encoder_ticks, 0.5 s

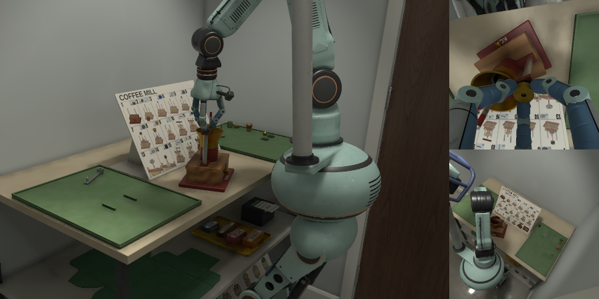R joints -47 4 132 -17 44 7, 233 213 207, 5 -12 -99, 60 80 -6, 21, tips 0 -19 147, 16 8 146, -16 9 146. Torso joints 287. Base. Camera -533 1267 563, 52 -79 -32, -82 -56 6
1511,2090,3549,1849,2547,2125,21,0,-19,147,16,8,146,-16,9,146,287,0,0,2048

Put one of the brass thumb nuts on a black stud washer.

1492,2102,3542,1812,2565,2737,6,0,-10,143,7,3,142,-5,2,141,287,0,0,2048
